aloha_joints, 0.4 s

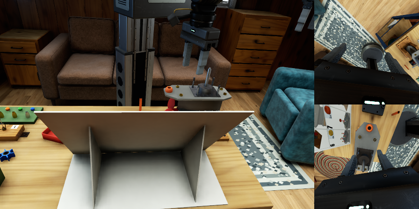R joints 110 25 -114 107 -70 13 88, 508 -191 258, 0 0 -100, -99 13 0, 58. L joints 123 22 -129 78 -71 35 141, 609 281 368, 0 0 -100, 0 -100 0, 110. Torso joints 814. Base. Camera 899 -651 484, -64 55 -54, 60 79 8
[2.146, 0.387, -2.259, 1.361, -1.248, 0.607, 2.459, 1.00, 1.915, 0.439, -1.990, 1.871, -1.228, 0.222, 1.533, 0.53, 0.814, 0.000, 0.000, 0.000]

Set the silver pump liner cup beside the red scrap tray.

[2.149, 0.384, -2.258, 1.361, -1.250, 0.610, 2.460, 1.00, 1.935, 0.299, -1.990, 1.699, -1.224, 0.310, 1.909, 0.53, 0.813, 0.000, 0.000, 0.000]
